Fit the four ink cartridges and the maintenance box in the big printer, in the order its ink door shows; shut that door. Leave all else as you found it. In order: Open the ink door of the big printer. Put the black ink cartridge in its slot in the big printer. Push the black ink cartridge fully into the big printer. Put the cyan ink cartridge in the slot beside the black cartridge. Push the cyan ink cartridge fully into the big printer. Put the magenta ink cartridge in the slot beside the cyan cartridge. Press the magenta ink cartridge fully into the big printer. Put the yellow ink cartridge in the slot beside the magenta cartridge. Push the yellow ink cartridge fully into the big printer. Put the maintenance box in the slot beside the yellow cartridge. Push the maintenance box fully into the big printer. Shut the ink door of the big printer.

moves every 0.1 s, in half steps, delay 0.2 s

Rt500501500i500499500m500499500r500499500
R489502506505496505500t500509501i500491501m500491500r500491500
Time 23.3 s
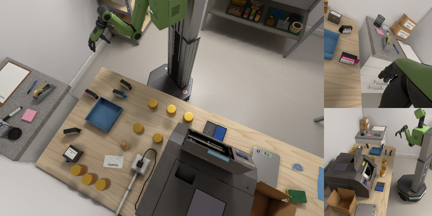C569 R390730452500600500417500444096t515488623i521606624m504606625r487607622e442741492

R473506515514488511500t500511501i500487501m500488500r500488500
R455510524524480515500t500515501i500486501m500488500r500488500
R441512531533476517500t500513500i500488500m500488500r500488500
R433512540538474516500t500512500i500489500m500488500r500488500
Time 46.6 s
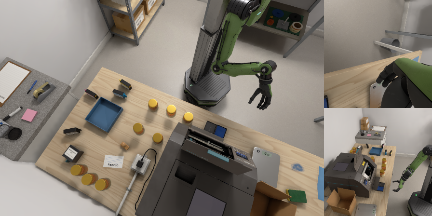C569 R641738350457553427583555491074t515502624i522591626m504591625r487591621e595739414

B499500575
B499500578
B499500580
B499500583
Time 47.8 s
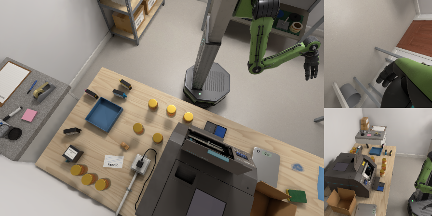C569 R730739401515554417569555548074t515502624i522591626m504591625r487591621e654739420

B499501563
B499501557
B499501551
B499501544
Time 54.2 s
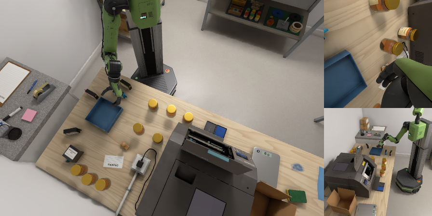C569 R410739356425553460567555450074t515502624i522591626m504591625r487592621e403739437

hold
hold
hold
hold
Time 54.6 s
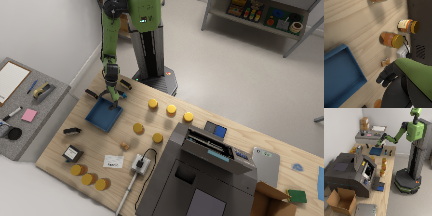C569 R407739353424553462565555448074t515502624i522591626m504591625r487592621e403739433

hold
hold
hold
R482514476495512495500 B500500500
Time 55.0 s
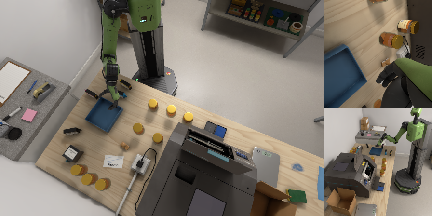C569 R407739353425553462565555448074t515502624i522591626m504591625r487592621e403739433

R463530450488524489500
R444540432483534484500
R431546427479538482500
R420548429478540479500
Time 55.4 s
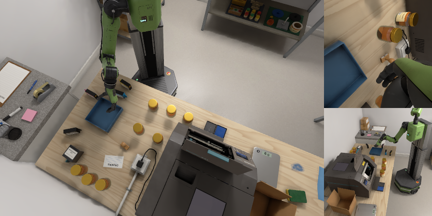C569 R403742348423555466562550440074t515502624i522591626m504591625r487592621e400738432

R413546434476538479500
R406542441474538478500
R400542448474536478500
R396540457474534478500
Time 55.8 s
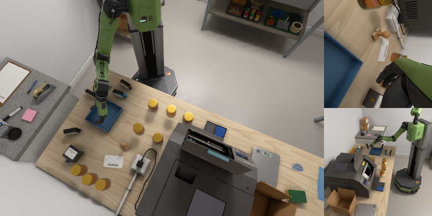C569 R384753332424563481545528415074t515502624i522591626m504591625r487592621e391731428

R397536465473532480500
R407538474479526484500
R424542483484516489500
R447544490491508494500
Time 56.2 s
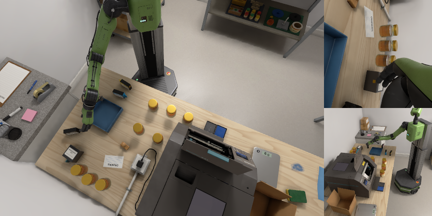C569 R363762323430571487524506403074t515502624i522591626m504591625r487592621e385726425

R466540495
R486526499
hold
R500500500
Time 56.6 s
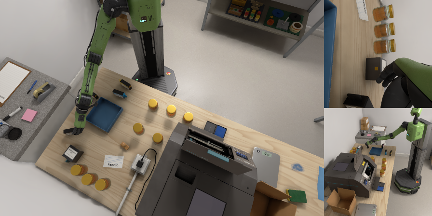C569 R353771322433573487519500402074t515502624i522591626m504591625r487592621e385725423

hold
R498502500500500500500t500504500i499497500m500496500r500495500
R489518494t500512500i499489500m500488500r500487500
R478538488i500489500m500488500
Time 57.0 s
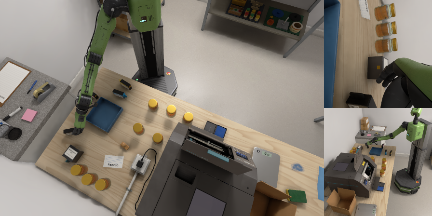C569 R352772322433573487519500402074t515502624i521591626m504591625r487591621e385725423

R478542488500498500500t500501500i500499500m501500500r500496500
R484538491500498500500t500510499i500495499m500497499r500498500
R485530495t500501500i500496500m500497500
R482522497t500504500r500498500
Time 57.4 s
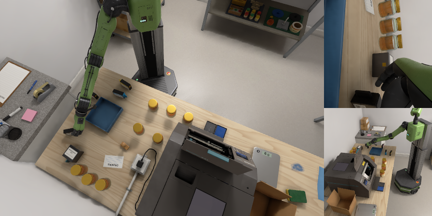C569 R348780319433573486520500402056t515512625i521583626m504583625r487581621e388724418

R484520497t501511499i500493500m500497500
R488518498t502526495i500486498m500493499
R494510499t500499500i500501500m500499500
R498502500t499490501m500502500
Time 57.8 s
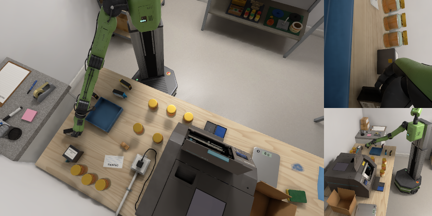C569 R345784318433573486520500402040t516521624i521575625m504578625r487579621e389722414

Rt499483502i500509501
R500500500t499493500i500503500
Rt500498500
Rt500506500i500495500m500496501r500496500
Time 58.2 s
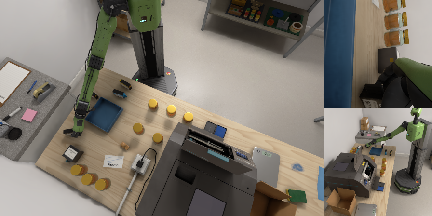C569 R344785318433573486520500402047t515516624i521578626m504578625r487579621e390721413

Rt500513500i500488500m500489500r500488500
Rt500512500i500488500m500488500
Rt500511500i500487500m500488500r500488500
Rt500510500i500491500m500488500r500489500
Rt500504499i500497499m500500499r500494500
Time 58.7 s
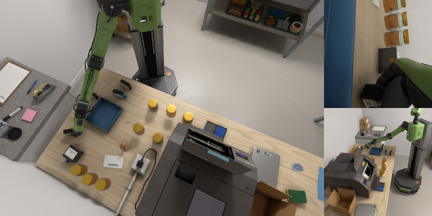C569 R344785318433573486520500402028t515525624i521568626m504569625r487569621e390721413

Rt502517495i500492497m500499498r500498499
Rt503529488i499487494m500497496r501496499
R500498500t503531487i499484494m500494497
R500480500t503531488i499480493m500491497r501495498
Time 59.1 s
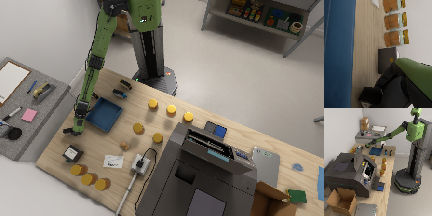C569 R344785318433573486520500402023t515526625i521564626m504565625r487563622e390721413

R500460500498502502500t502529489r501494498
R498440500497502504500t501529489
R500426500497502505500r500496499
R513412498491500504500
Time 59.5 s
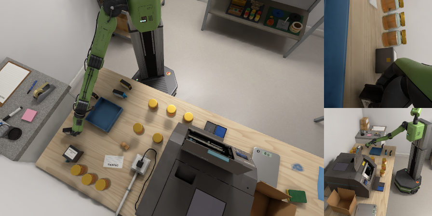C569 R344780318432573486519500402021t517529624i521565626m503564625r488563622e387722417

R527404497483496503500
R549410499474490497500t500530488
R569420503469486490500
R582430510470482486500
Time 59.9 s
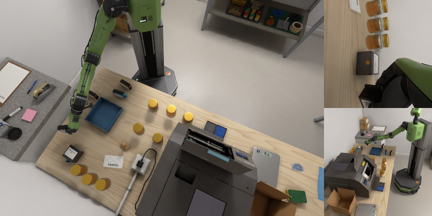C569 R348761318431569479521491403021t517529624i521565626m503564625r487563622e379722425

R589438515474480485500
R592446520477480483500
R593450526481478484500t499530488r501495498
R593456533483478482500
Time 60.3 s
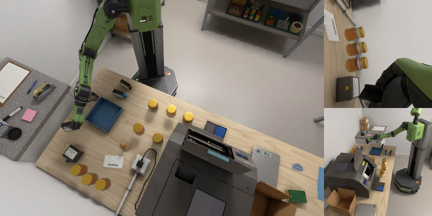C569 R364748319441569458530471409021t517529624i521565626m503564625r487563622e374722433

R592460539485478481500
R591462543487478481500
R590464548489478482500
R588468552494478480500t498530489r500496498
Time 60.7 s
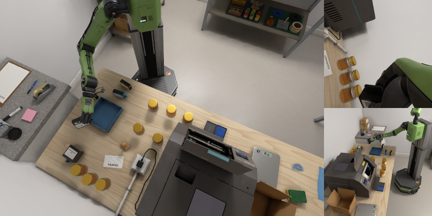C569 R387737326460569440539454421021t516529624i521565626m503564625r488563622e368720443

R581470553496480481500
R570474548495482483500
R561478545497484485500
R548482536498488489500
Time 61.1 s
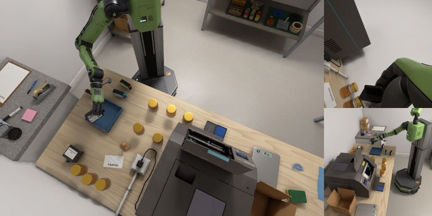C569 R404730335478570432543445429021t515528624i521564626m503564625r487563621e366719448

R535486529500490492500
R519492516
R505498505500498498500
R500500500
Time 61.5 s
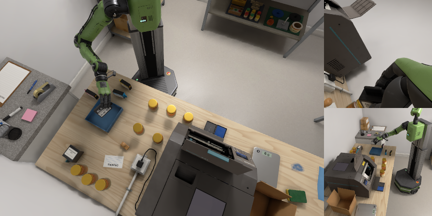C569 R415726343490570430545440434021t514527624i521564626m503564625r487563621e364718451

Rt501532488i499482494m501493498r501496499
hold
hold
B496500504
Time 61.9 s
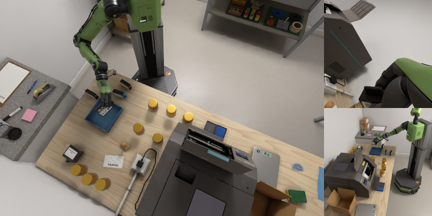C569 R416726344492570430545439434021t514528624i521564626m504564625r487563621e363717451

B486500513
B472499527
B458499539
R502494509 B448498547
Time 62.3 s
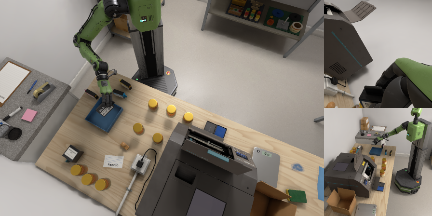C569 R419727345494571430547440435021t515528624i520564626m504564625r487564622e364717452

B442498553
B441497555
B445498551
B454498543
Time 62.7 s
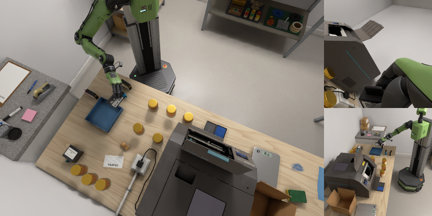C569 R434726363504570429556439443021t515528624i520564626m504564625r487564622e364718460

B466499533
B480499520
B494500508
R501502494 B507500507
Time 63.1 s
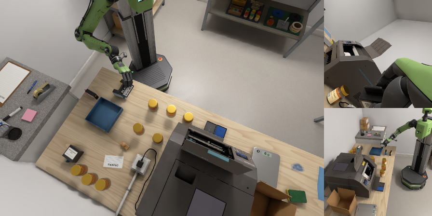C569 R445726378513570430562439450021t515528624i520564626m504564625r487564622e363718465

B518500517
R503502496 B527500529
B535501540
B543502549
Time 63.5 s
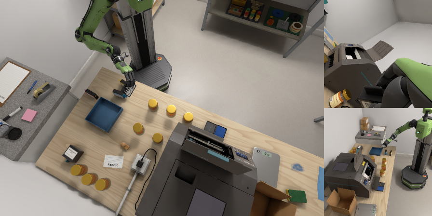C569 R449726376514570430563439452021t515528624i520564626m504564625r487564622e366717461

R504502499 B550503555
B557503559
R504500499 B562504564
B565504569
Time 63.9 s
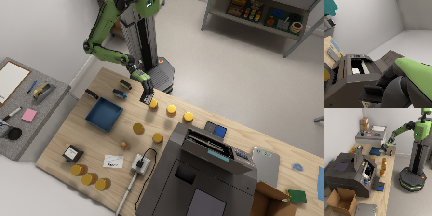C569 R480726362524570433569439461021t515528624i520564626m504564625r487564622e386717435

B568505571
B569505571
B568505571
B566505568
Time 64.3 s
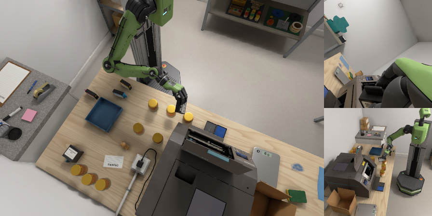C569 R538726348539570440576439478021t515528624i520564626m504564625r487564622e435718393

B564504565
B559504559
B554503555
B547503548
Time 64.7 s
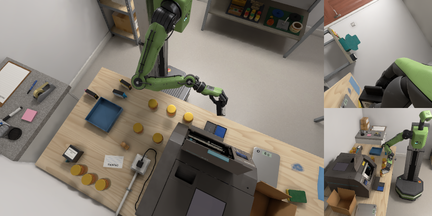C569 R590726346550571449579440494021t515528624i520564626m504564625r487564622e479718371

B539502539
B530502530
B521501521
R496496501 B512501511
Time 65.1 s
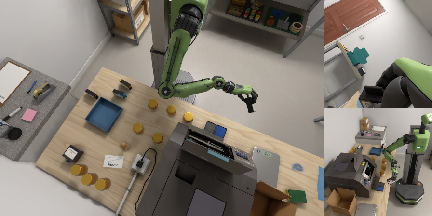C569 R623727352556571456580440504021t515528624i520564626m504564625r487564622e504718362

hold
hold
hold
hold
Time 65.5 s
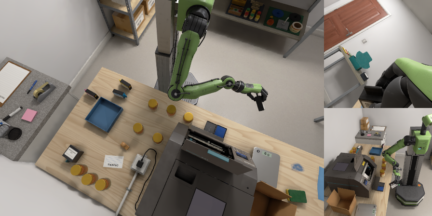C569 R633726353557571458579440507021t515528624i520564626m504564625r487564622e513717360

hold
hold
hold
hold
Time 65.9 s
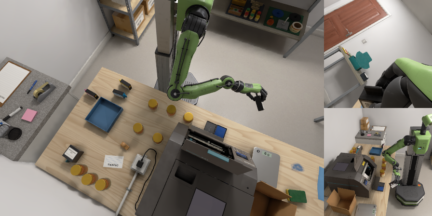C569 R633726354558570459579440507021t515528624i520564626m504564625r487564622e513717360

R500502500 B500500500
R500516500e500516500
R500530502e500530500
R500534502e500536498
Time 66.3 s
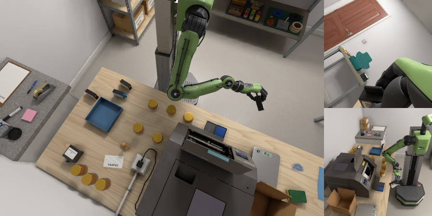C569 R633726354558570459579439508021t515528624i520564626m504564625r487564622e514717360

R500522500e500526498
R500508500
hold
hold
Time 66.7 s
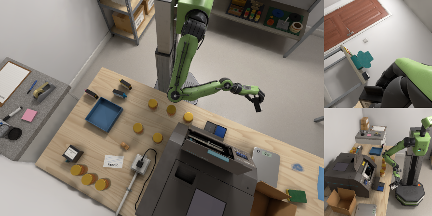C569 R633733354558571459579440507021t515528624i520564626m504564625r487564622e514724360

hold
R494520478498508508500
R486542456497516516500
R479558441496522522500
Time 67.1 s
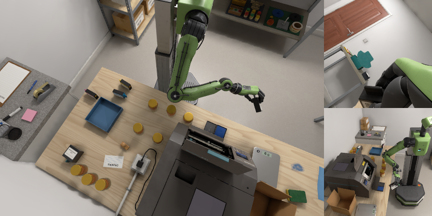C569 R633733353557571458580440507021t515528624i520564626m504564625r487564622e514724360

R471568431495524527500
R461572429494526531500
R454572432493526533500t502530488i500481493r500494498
R449572437495526534500
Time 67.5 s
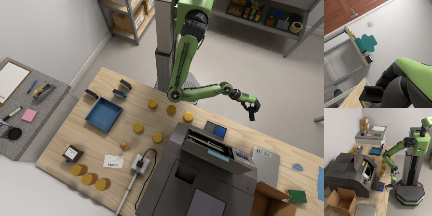C569 R628745341539577449588453497021t515528624i520564626m504564625r487564622e514725361

R445572440497526534500
R439568445497526534500
R434564450497524534500
R437558457500520531500
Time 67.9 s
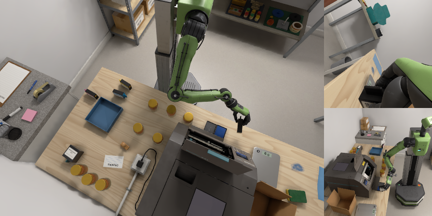C569 R614763325505581442595478478021t515528624i521564626m504564625r487564622e515728363

R444550464499518526500
R458534467498512518500
R471522470498508512500
R485510481
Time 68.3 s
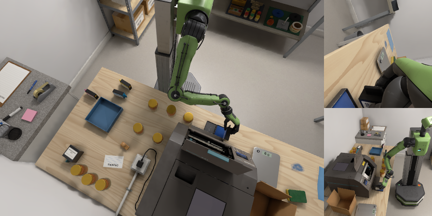C569 R601774317481580443594497465021t515528624i521564626m504564625r487564622e515729364

R495502493
hold
hold
hold
